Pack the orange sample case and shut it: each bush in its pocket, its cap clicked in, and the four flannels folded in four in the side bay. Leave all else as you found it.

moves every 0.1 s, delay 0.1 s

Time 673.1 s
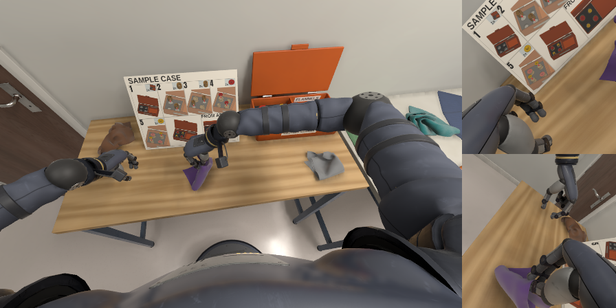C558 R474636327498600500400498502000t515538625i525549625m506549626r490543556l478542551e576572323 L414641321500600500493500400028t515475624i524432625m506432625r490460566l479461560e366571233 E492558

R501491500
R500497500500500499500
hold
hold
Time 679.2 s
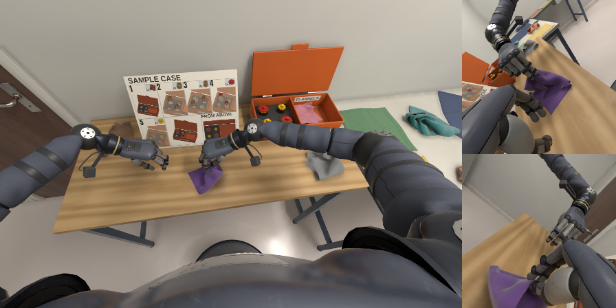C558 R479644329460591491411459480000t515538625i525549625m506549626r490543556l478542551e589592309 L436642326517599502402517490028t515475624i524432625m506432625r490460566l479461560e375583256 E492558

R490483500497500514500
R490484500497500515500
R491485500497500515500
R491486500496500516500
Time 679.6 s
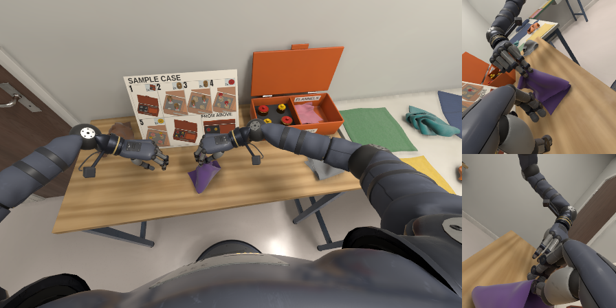C558 R475636329441580487422440482000t515538625i525549625m506549626r490543556l478542551e588599303 L436642326517599502402517490028t515475624i524432625m506432625r490460566l479461560e375583255 E492558

R491487500496500516500e492518488
R492488500497500514500
R493490501498500511500 L500500500
hold
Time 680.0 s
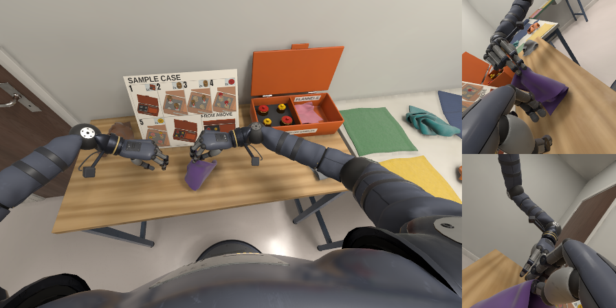C558 R471630329427566483436425485000t515538625i525549625m506549626r490543556l478542551e584606299 L436642326517599502402517490028t515475624i524432625m506432625r490460566l479461560e375583255 E492558

R499498500499500502500
hold
hold
hold
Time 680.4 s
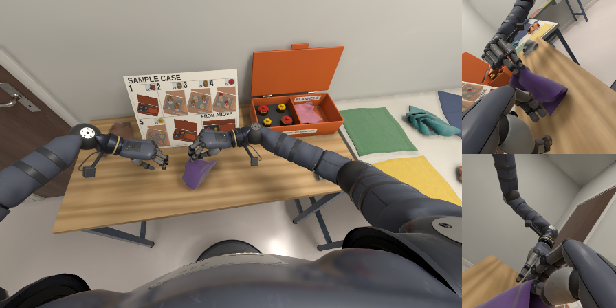C558 R470630329425564483437423486000t515538625i525549625m506549626r490543556l478542551e584606299 L436642326517599502402517490028t515475624i524432625m506432625r490460566l479461560e375583255 E492558

hold
hold
hold
hold
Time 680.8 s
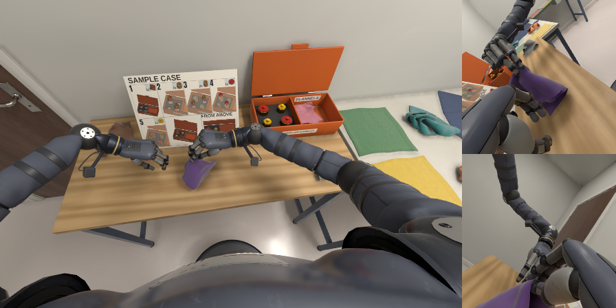C558 R470630329425564483437424486000t515538625i525549625m506549626r490543556l478542551e584606299 L436642326517599502402517490028t515475624i524432625m506432625r490460566l479461560e375583255 E492558

hold
hold
R500496501502501499500 L500498497504500501500
R500491502504501498500 L499496494507499502500
R500486502505501497500 L499494491511499504500
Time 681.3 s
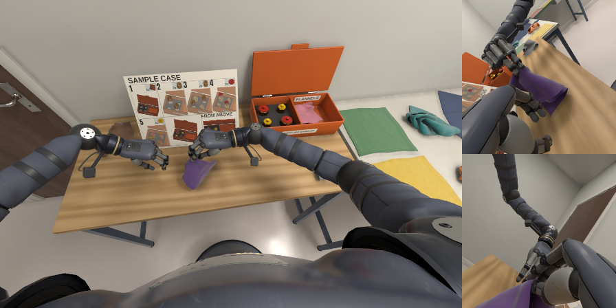C558 R470629329426565485436424485000t515538625i525549625m506549626r490543556l478542551e585605299 L436642326516599505402516491028t515475624i524432625m506432625r490460566l479461560e373582253 E492558

R500484503506502496500 L499492489513498505500
R500482503507502495500 L499491488515498505500
R500481504508502495500 L498491488516498505500
R500481504508502495500 L498492488516499505500
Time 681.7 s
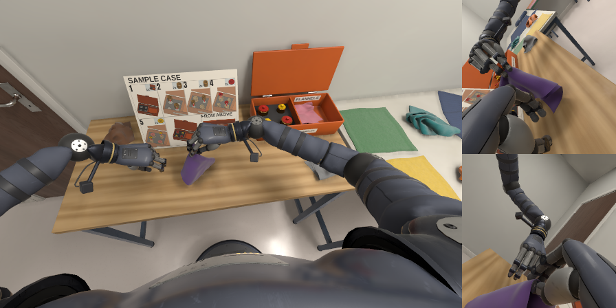C558 R470622331430571493431430480000t515538625i525549625m506549626r490543556l478542551e588599304 L435638322508596525401511491028t515475624i524432625m506432625r490460566l479461560e368576243 E492558

R499481504508502495500e508475515 L499492488515499505500
R499481504508502495500e507473516 L499492489515498505500
R500481504507502495500e506474514 L499492489516498505500
R500482504507502494500e505474513 L500493488516498505500
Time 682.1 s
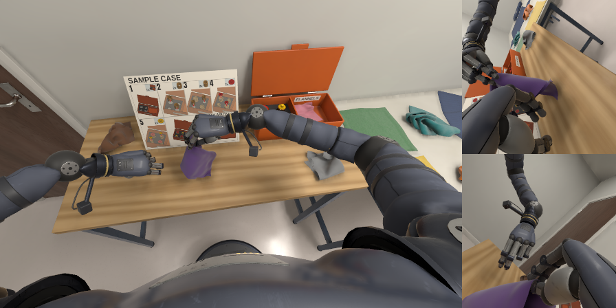C558 R470615333436576504426438474000t515538625i525549625m506549626r490543556l478542551e591588310 L434635318500589546401506490028t515475624i524432625m506432625r490460566l479461560e365568234 E492558

R500481504508503495500e504473513 L502494488515499505500
R500483504508503495500 L504495490515499504500
R500484504507502495500 L505495491515499504500
R500484504507502496500 L507495491514499503500
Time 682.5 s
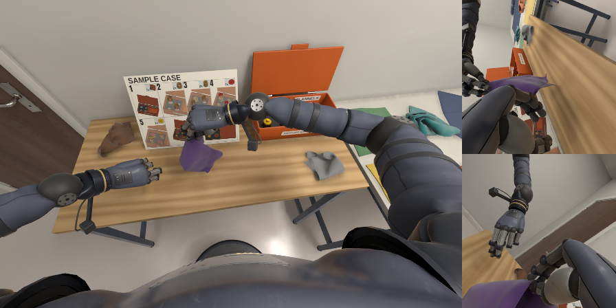C558 R470607336442580515420448471000t515538625i525549625m506549626r490543556l478542551e592577315 L435632314494576565401502489028t515475624i524432625m506432625r490460566l479461560e364564228 E492558

R500485503508503496500 L508496492514500503500e504512482
R500485503508503495500 L510497493514500503500
R500483503508503495500 L511497492515499503500
R500483503509504495500e498465508 L513497492516499503500
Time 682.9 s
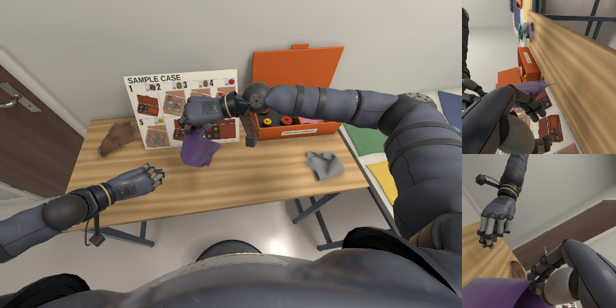C558 R471601337448582526416456469000t515539625i525549625m506549626r490543556l478542551e593564319 L438629312491561579401500488028t515475624i524432625m506432625r490460566l479461560e367571218 E492558

R501484504509504495500e498469506 L514498492517499503500
R500483503509504495500 L516499492517499502500
R500483503510504495500 L517499492517500502500
R501483504510505495500 L517499493517500502500
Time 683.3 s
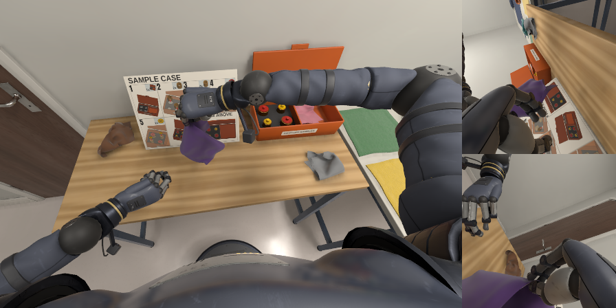C558 R471594339456580540411467469000t515539625i525549625m506549626r490543556l478542551e592555321 L445628309488539591401500487028t515475624i524432625m506432625r490460566l479461560e379588202 E492558

R501484505510505495500 L518499493517500502500
R500484505509505495500 L518499494516500502500
R500484504509504496500 L517499494516500502500
R500486504509504496500 L515500494514500502500
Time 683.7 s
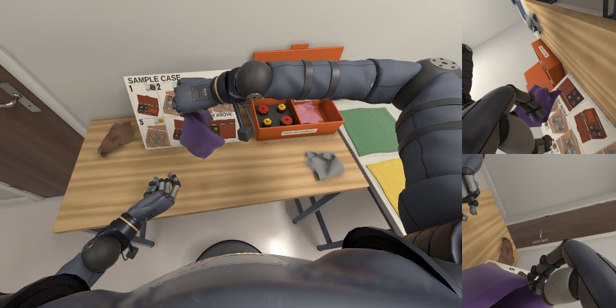C558 R471587342465577554407478471000t515539625i525549625m506549626r490543556l478542551e590553322 L452626306487516598401500487028t515475624i524432625m506432625r490460566l479461560e399601187 E492558

R500489503507503496500 L513500495512500502500
R500492502505502497500 L509499497509500501500
R500495501 L504500499
hold
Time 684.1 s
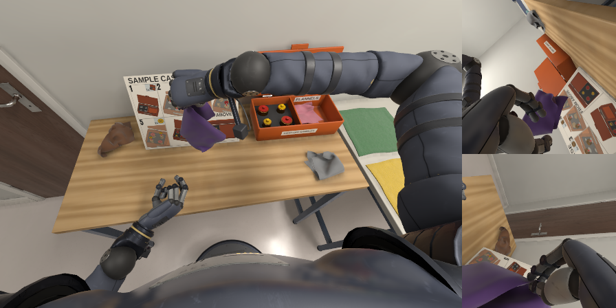C558 R472582344471573562405485473000t515539625i525549625m506549626r490543556l478542551e588551323 L456626304487500599401500487028t515475624i524432625m506432625r490460566l479461560e413606181 E492558

hold
hold
hold
hold
